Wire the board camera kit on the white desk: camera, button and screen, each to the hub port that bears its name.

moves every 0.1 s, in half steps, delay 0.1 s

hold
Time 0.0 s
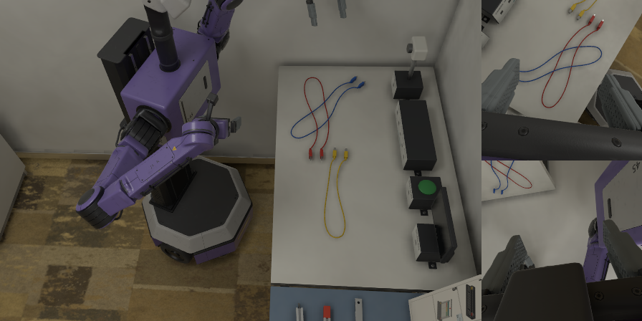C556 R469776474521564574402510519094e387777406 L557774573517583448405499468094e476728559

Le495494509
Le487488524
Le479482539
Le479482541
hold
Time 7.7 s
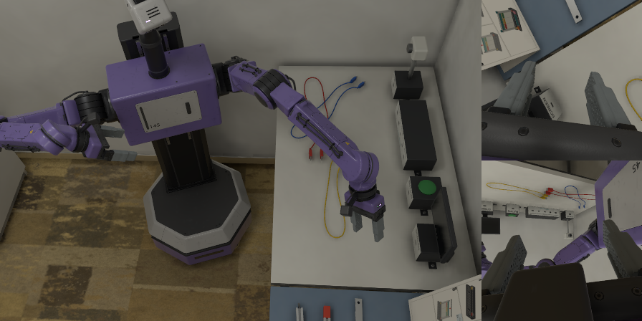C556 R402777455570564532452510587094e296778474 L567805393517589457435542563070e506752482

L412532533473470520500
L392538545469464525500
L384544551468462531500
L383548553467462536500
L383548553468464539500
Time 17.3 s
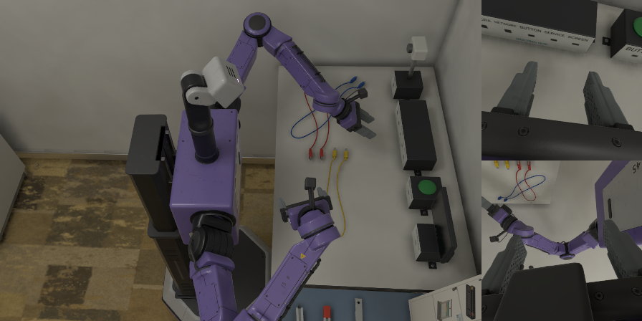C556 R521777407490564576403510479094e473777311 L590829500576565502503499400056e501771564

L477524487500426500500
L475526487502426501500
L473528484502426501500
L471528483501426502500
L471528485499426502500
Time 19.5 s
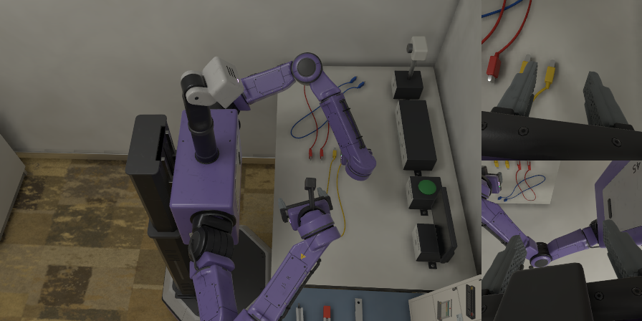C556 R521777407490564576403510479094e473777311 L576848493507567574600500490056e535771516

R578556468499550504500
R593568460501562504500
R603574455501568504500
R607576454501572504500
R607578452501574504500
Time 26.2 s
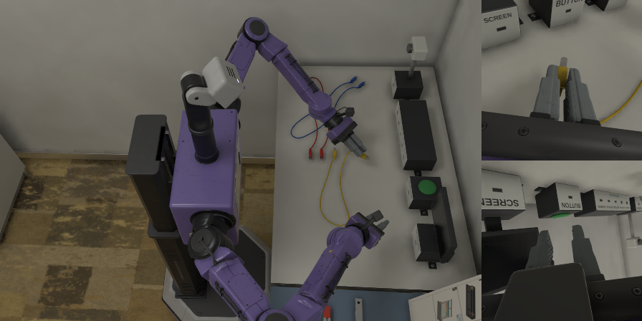C556 R584833424560551562428500569026e505781324 L583847487558546432424500435012e493783571

R480524671515440490500 L497494497493572496500
R480526671517438490500 L495492496493572496500
R481524667517436490500 L495490496490574497500
R483524660519434491500 L493490496490572497500
R485522639516442494500 L492490498490566499500
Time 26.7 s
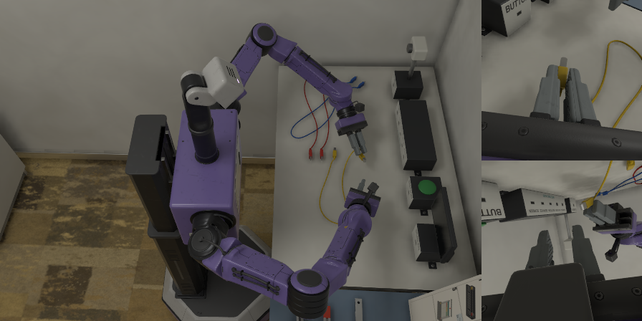C556 R582838455534541585407500537026e521776343 L582846487523542412403500475012e500786568

R485522618512454495500 L492490498492558500500
R490520593507472498500 L492492498494548500500
R494516571 L494492498496536499500
R499510546 L496496499498524499500
hold
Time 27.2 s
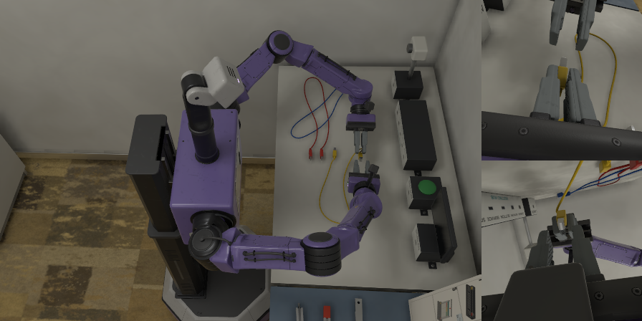C556 R580842476512535593401500513026e531776367 L581844487491537408400500510012e513787560

hold
hold
hold
hold
R502510513500500500496
R503518526500500500491
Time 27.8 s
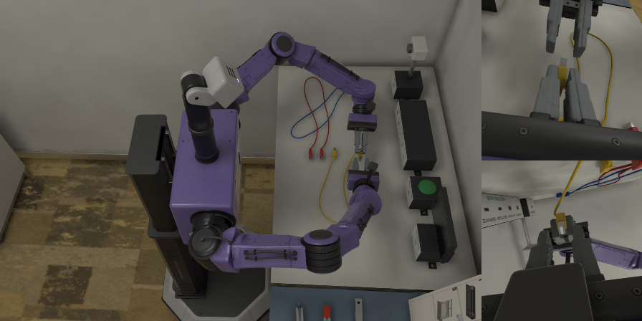C556 R580842478512534593401500513026e531778370 L581844487487537408401500514012e515787558

R502518530
R502512523
R501506513500502500500
hold
R500500500
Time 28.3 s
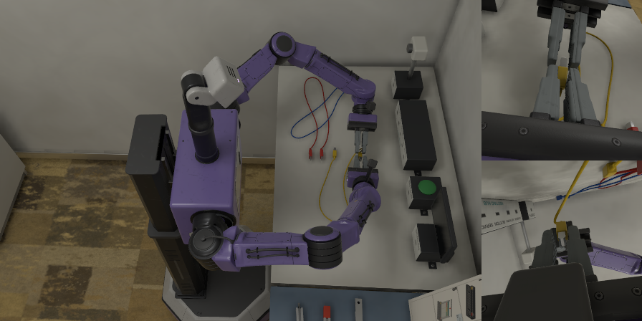C556 R580845482512535593401500513017e533781373 L581844487487537408401500514012e515787558

R500498500500500500483
hold
R500500500
hold
hold
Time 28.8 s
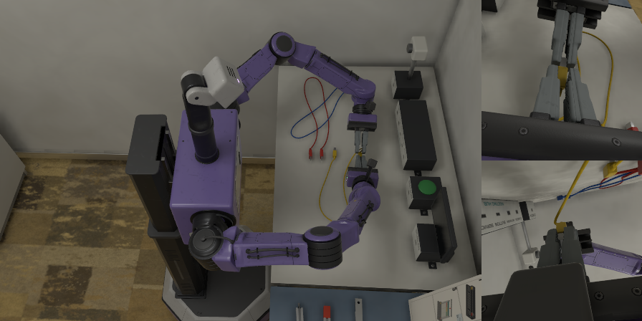C556 R581845482513535593401500513007e533781373 L581844487488537408401500513012e515787558

hold
L500498500500500500520
hold
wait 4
R500498500
hold
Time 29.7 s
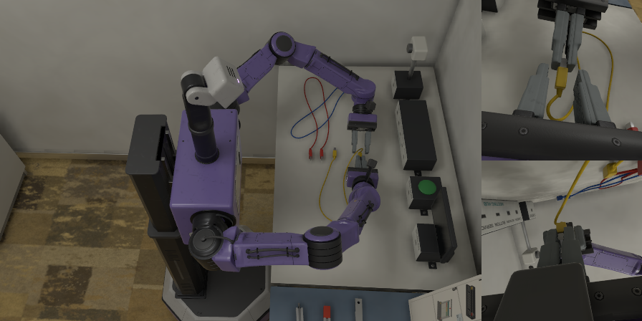C556 R580845482512535593401500513007e533781373 L581844487488537408401500513032e515787558

R500498500498492479500 L499502498498500499500
R500500500494478440500 L499502498496500501500
R500500500488464403500 L499502498491500502500
R501500498486456382500 L501502498491500502500
R500500500485454373500 L501504498489500501500
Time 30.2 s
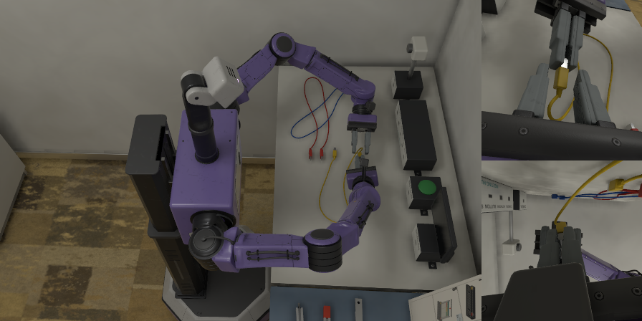C556 R580845482512534593406533500007e533782372 L581844487487535407401500513032e515788558

R501500498486452369500 L501502498489500501500
R498500499484452368500 L501502496489500501500
R501500498484452368500 L499502496489500501500
R500500500486460390500 L499502498
R500500500491474429500
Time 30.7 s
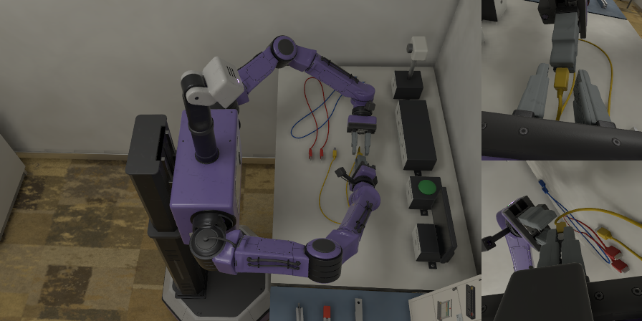C556 R580845482513534593479593468007e533789368 L581845486487527405401500513032e516791557

hold
L500500500
hold
hold
L501502498498500499495
L501504498498502499488
